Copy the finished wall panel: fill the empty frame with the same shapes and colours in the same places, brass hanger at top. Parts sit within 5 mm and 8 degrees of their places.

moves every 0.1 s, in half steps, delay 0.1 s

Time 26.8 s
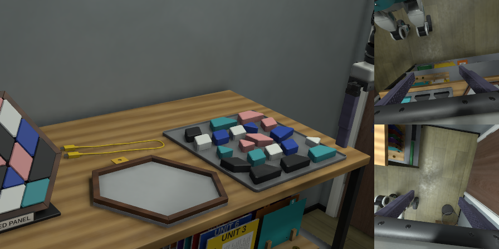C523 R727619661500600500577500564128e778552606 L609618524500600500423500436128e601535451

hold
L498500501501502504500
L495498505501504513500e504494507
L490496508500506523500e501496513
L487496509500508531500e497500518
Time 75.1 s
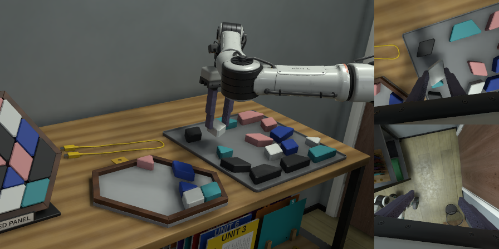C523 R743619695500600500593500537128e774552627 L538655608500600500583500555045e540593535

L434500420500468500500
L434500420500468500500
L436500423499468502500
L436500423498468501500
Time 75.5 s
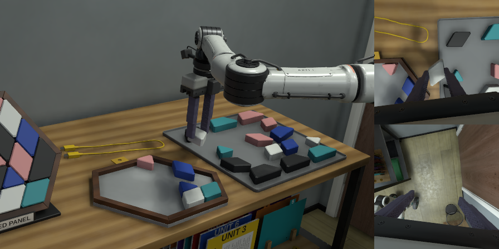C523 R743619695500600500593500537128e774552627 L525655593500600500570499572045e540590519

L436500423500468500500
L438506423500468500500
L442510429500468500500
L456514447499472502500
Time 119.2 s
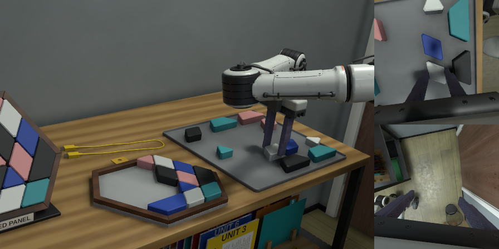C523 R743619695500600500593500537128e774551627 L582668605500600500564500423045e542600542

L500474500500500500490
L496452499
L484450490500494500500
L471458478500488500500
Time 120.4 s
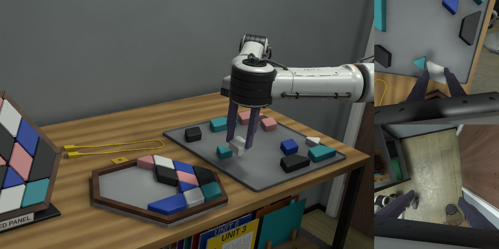C523 R743619695500600500593500537128e774552627 L553655584501600500584500445045e542587509

L417500439498478499500
L417500439498478499500
L417500439499478502500e520484458
L417500439499478502500e518492463
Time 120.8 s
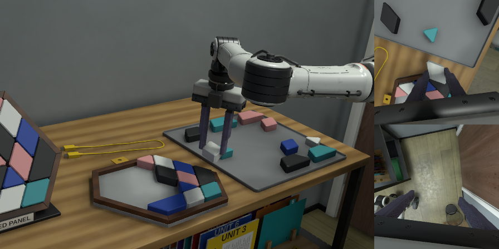C523 R743619695500600500593500537128e774552627 L532655569501600500593499463045e546581497

L416500441499478502500
L416500441499478502500
L419500439499478502500
L419500439500478500500
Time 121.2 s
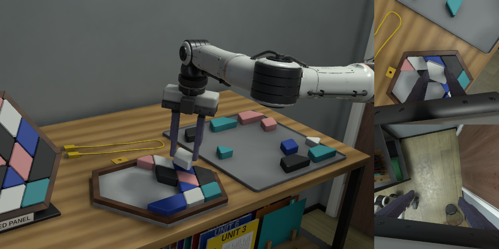C523 R743619695500600500593500537128e774552627 L513655555500600500598500479045e550579491

L417500439500478500500
L417500439499478502500
L417500439499478502500
L416500441499478502500
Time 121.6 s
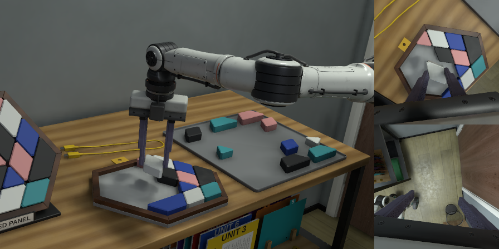C523 R743619695500600500593500537128e774552627 L495655541501600500600499496045e550578491

L420504444498478501500
L427510448498480501500
L442514460499482504500
L460514473499486504500
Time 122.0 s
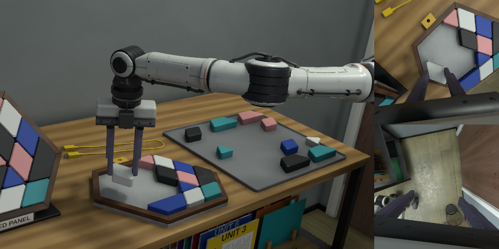C523 R743619695500600500593500537128e774552627 L478657529501600500599499512045e546581497

L481510487499492502500
hold
hold
L500498500
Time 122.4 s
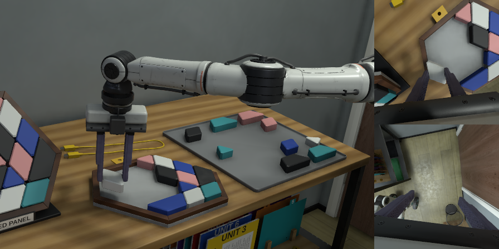C523 R743619695500600500593500537128e774552627 L474659527500600500598500517045e545583501

L498500499
L498506499
L501514498
L501526498
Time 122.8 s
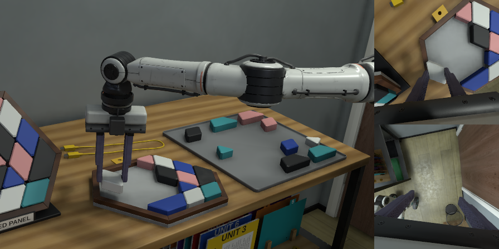C523 R743619695500600500593500537128e774552627 L474659526500600500598500517045e545583501

L500534500
L500530500
L500520500500500500510
L501510498500500500507
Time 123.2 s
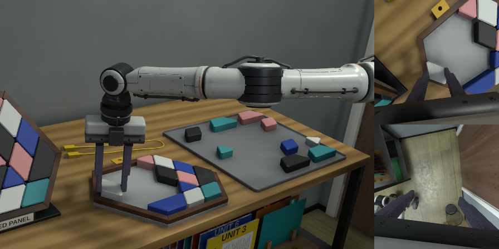C523 R743619695500600500593500537128e774552627 L474665526500600500598500517045e544584502

hold
hold
L500496500
L500480500
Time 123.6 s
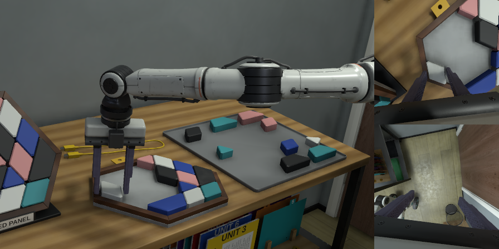C523 R743619695500600500593500537128e774552627 L474667526500600500599500517052e544585502

L501464504
L509460515500508500500
L516468533500516500505
L528478557500522500500
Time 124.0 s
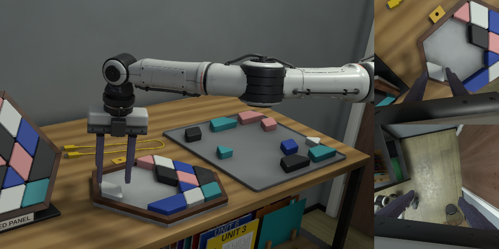C523 R743619695500600500593500537128e774552627 L475659528500600500599500513052e545583501

L538488574498524499500
L544494584500526500500
L547498589501528498500
L548500591501528498500
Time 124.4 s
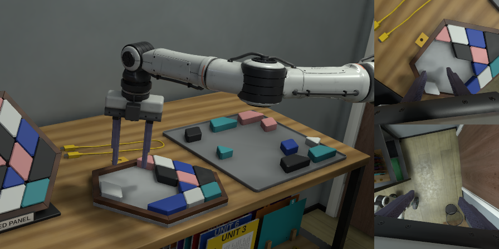C523 R743619695500600500593500537128e774552627 L484657545499600500600501494057e545583500

L548502593501528498500
L546500591500526500500
L546500591500526500500
L546500591501528498500e486514546
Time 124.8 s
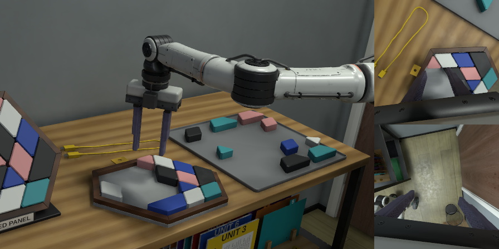C523 R743619695500600500593500537128e774552627 L493657563500600500597500476057e543586507

L546500591501528498500e489510551
L546500593502526501500
L548502591500526500500
L548500591500528500500
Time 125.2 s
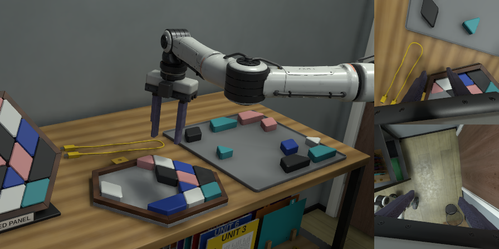C523 R743619695500600500593500537128e774551627 L505657586500600500589500454057e540589518

L546500591500528500500
L547500589500528500500
L544502590502526501500
L543508588502526499500
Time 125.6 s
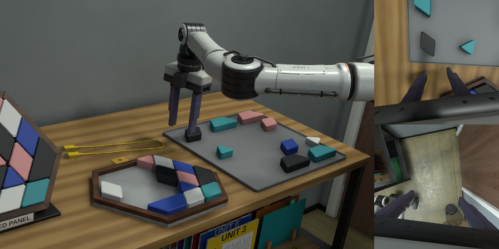C523 R743619695500600500593500537128e774551627 L514657604500600499578500438057e540592534

L541516579500526500500
L533524563500524500500
L522526543502518501500
L509516519502510501500
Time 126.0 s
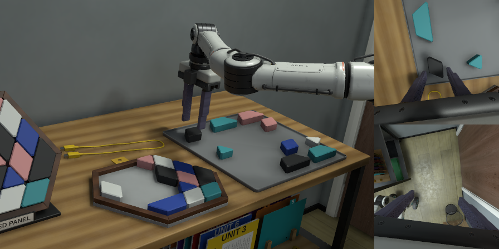C523 R743619695500600500593500537128e774551627 L523660621500600499565499424057e543595549

L503504505
L500500500
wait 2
L499506496
L498510493
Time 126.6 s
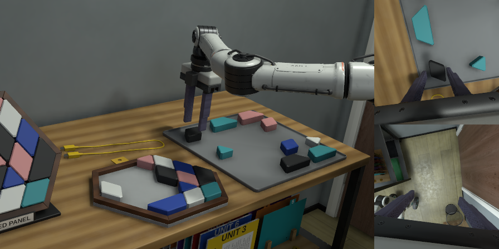C523 R743619695500600500593500537128e774551627 L524662624500600500561500421057e543596551

L497518495
L499522498
L500520500
L500514500
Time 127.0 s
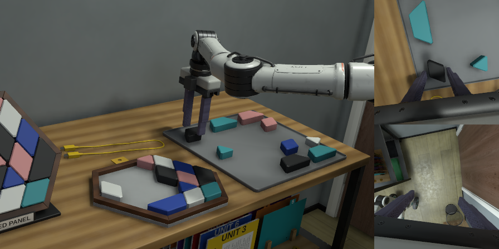C523 R743619695500600500593500537128e774551627 L524666623500600500561500421057e543597550

L500508500
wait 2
L500500500500500500460
L500500500500500500460
L500500500500500500460
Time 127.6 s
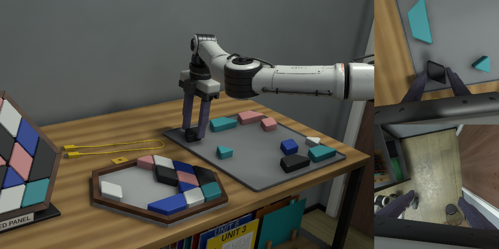C523 R743619695500600500593500537128e774551627 L524668623500600500561500421057e543598550

hold
L500500500500500500460
L500500500500500500490
L500486500500500500490
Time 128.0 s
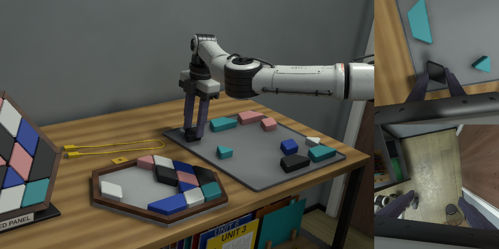C523 R743619695500600500593500537128e774551627 L524668623500600500561500421045e543598550

L500462500500500500490
L494448492
L485452477
L472464455
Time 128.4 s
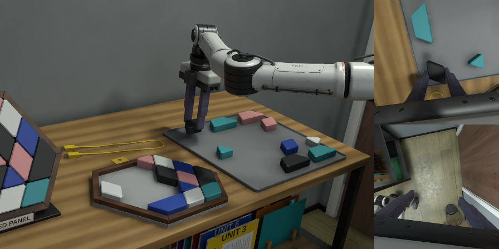C523 R743619695500600500593500537128e774551627 L523660621500600500561500421045e543595549

L458478433
L447488418500498500500
L445496411
L444500408498498499500
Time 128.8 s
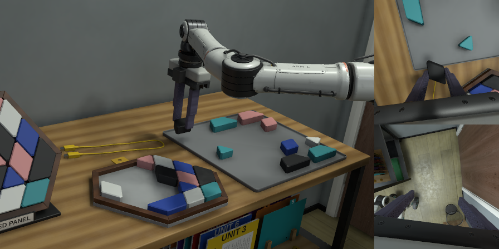C523 R743619695500600500593500537128e774551627 L513655606500600501562501421045e540593537

L442500408
L441500410498498499500
L441500410500498500500
L441500410500498500500
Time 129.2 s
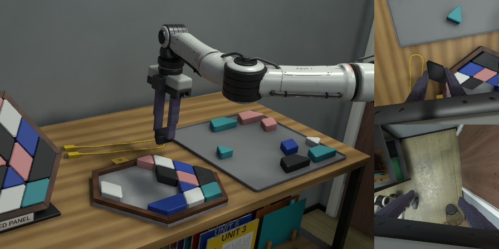C523 R743619695500600500593500537128e774551627 L500655586500600500563500422045e540590523

L442500408
L445504411
L446506415499498502500
L453510428
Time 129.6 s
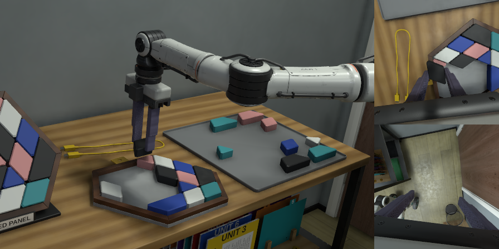C523 R743619695500600500593500537128e774551627 L488656566500600500563500423045e541588514

L466514448500498500500
L481514470
L493506488
L499500498
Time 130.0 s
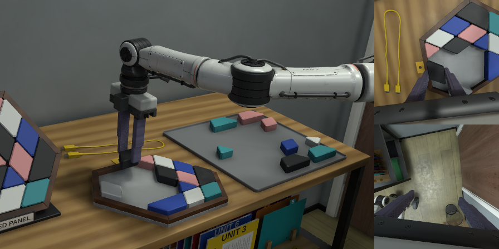C523 R743619695500600500593500537128e774551627 L481658556500600500564500423045e541587511

hold
hold
L498506499
L498514501
L499528502
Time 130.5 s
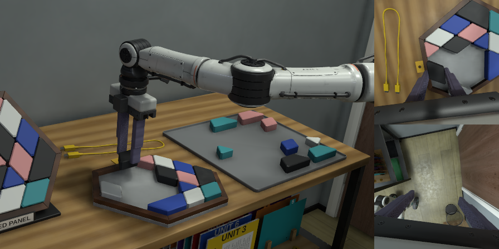C523 R743619695500600500593500537128e774551627 L481659555500600500564500423045e541587511

L500536500
L500530500
L500518500500500500510
L500508500500500500507
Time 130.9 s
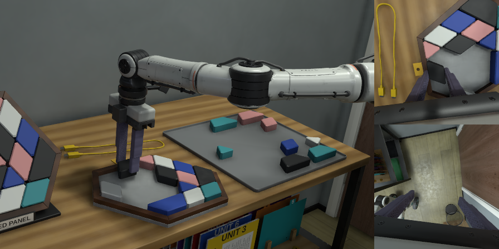C523 R743619695500600500593500537128e774551627 L481666556500600500564500423045e541589512

L500502500
hold
hold
hold
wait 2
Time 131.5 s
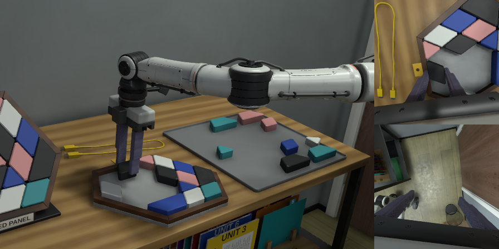C523 R743619695500600500593500537128e774551627 L481666556500600500564500423052e541589512

L500496500
L500480500
L501464502
L513462514
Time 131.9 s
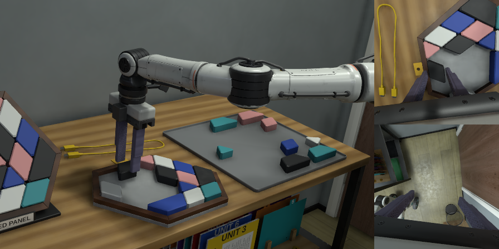C523 R743619695500600500593500537128e774551627 L481663556500600500564500423052e541589512

L527468532500500500505
L542478553
L556488571
L565496581
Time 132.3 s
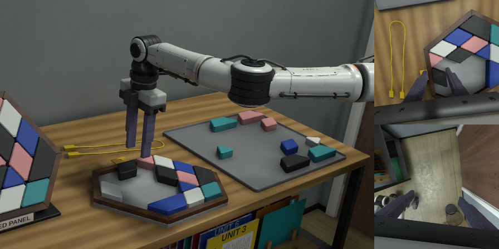C523 R743619695500600500593500537128e774551627 L486657562500600500564500423052e541587511

L570498587
L570500587e494506531
L570500587e493504542
L570500587
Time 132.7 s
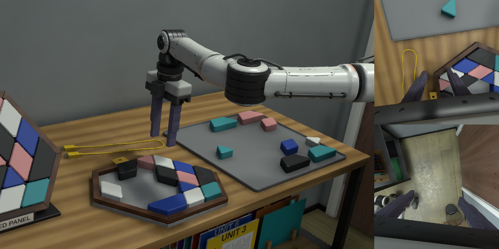C523 R743619695500600500593500537128e774551627 L501657581500600500564500423057e540589517

L571500585
L568500586
L568500586
L571500585
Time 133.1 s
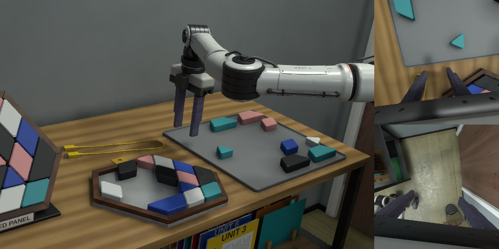C523 R743619695500600500593500537128e774552627 L519657603500600500564500424057e540591529

L571500585
L568500586
L568500586
L570500587500502500500
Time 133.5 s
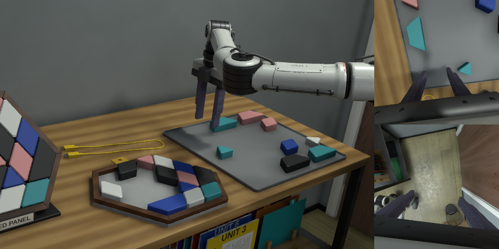C523 R743619695500600500593500537128e774552627 L534657622500600500564500424057e541594545

L570500587
L568500586
L569500584
L570500587
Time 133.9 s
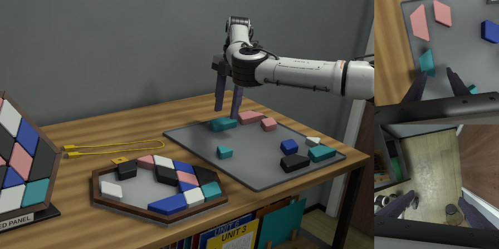C523 R743619695500600500593500537128e774552627 L550657641500600499564499423057e548595564

L570502587
L565508581
L561516576
L548522560
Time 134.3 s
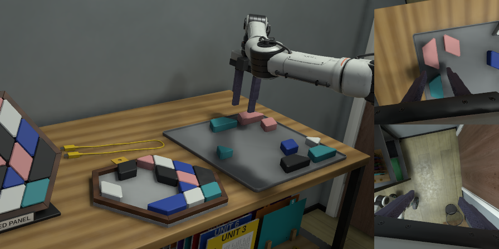C523 R743619695500600500593500537128e774552627 L565658659501600499564499423057e562595583

L531526539
L514518518
hold
hold
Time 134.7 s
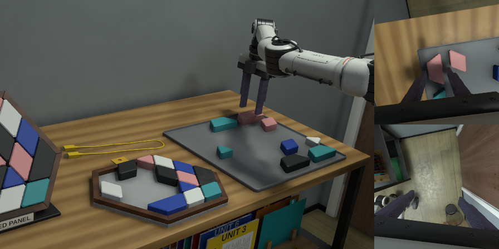C523 R743619695500600500593500537128e774552627 L571662667500600500564499423057e573595592

hold
L497516503
L496530507
L498526506
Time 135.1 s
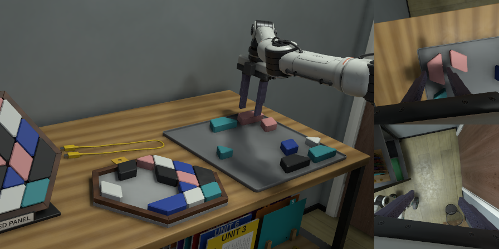C523 R743619695500600500593500537128e774552627 L571665667500600500564500423057e573596592

L501514502
L500508500
hold
hold
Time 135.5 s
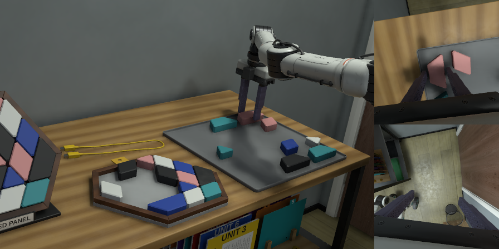C523 R743619695500600500593500537128e774552627 L571668668500600500564500423057e575597593

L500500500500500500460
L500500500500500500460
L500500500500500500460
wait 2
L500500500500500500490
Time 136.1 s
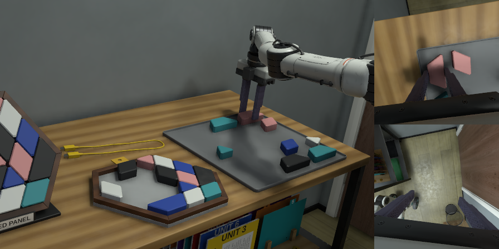C523 R743619695500600500593500537128e774552627 L571668668500600500564500423046e575597593

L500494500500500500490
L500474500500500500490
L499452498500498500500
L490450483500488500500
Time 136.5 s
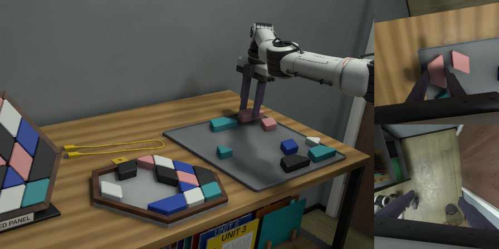C523 R743619695500600500593500537128e774552627 L571664668500600500564500423046e574596593

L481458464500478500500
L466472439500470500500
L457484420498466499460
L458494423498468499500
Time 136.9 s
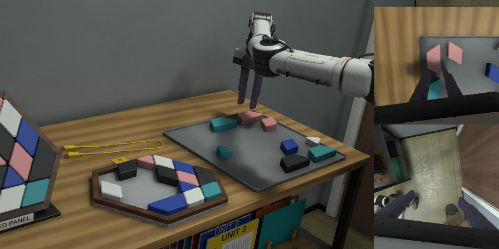C523 R743619695500600500593500537128e774552627 L566656660500600501575501433035e564594585

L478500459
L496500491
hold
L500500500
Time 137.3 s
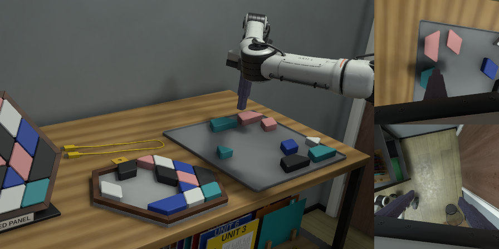C523 R743619695500600500593500537128e774552627 L561655650500600500583500445000e555595575

L500500500
L511506520500508500500
L528518551500520500540
L539520570500530500540
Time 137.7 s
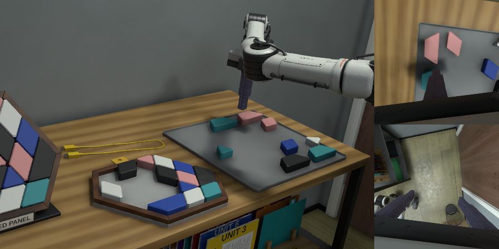C523 R743619695500600500593500537128e774552627 L563656653500600500581500441000e557595577

L542512575500532500540
L531504554502522501540
L513500522502510501530
hold
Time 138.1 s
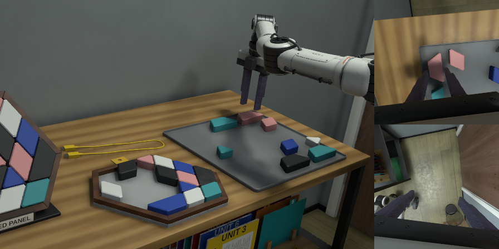C523 R743619695500600500593500537128e774552627 L570659666500600499568499427055e571594591

hold
hold
hold
hold
L500520500
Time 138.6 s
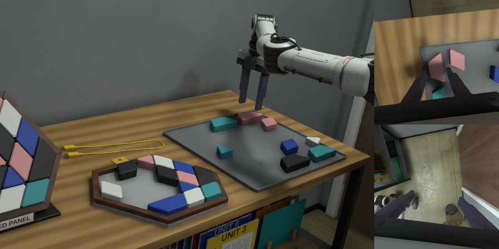C523 R743619695500600500593500537128e774552627 L570659666500600500568500426057e571593591

L499536502
L499536502
L500528500
L500520500
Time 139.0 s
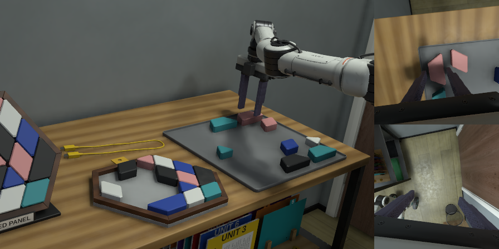C523 R743619695500600500593500537128e774552627 L570664667500600500568500426057e572596591

L500514500
L500508500
hold
hold
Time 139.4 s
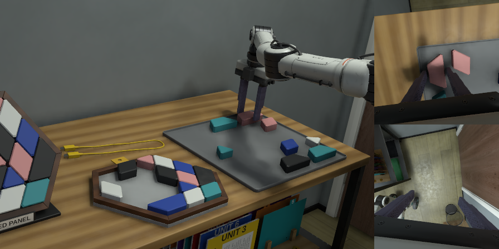C523 R743619695500600500593500537128e774552627 L570668667500600500568500426057e573597591

L500500500500500500460
L500500500500500500460
L500500500500500500460
hold
L500500500500500500460
L500500500500500500490
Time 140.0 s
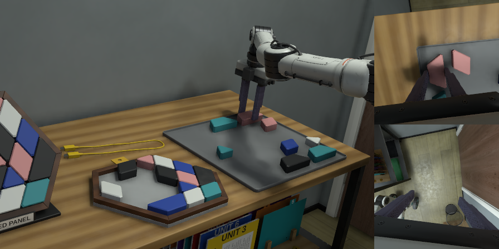C523 R743619695500600500593500537128e774552627 L570668667500600500568500426046e573598591

L500482500500500500490
L500448500500500500490
L496436491500494500500
L486454474500484500500
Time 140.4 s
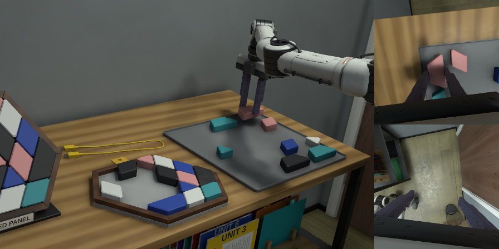C523 R743619695500600500593500537128e774552627 L570660666500600500568500427045e572595591

L474476452500474500500
L461488430498468499500
L454494415499464498500
L450498406499462498500
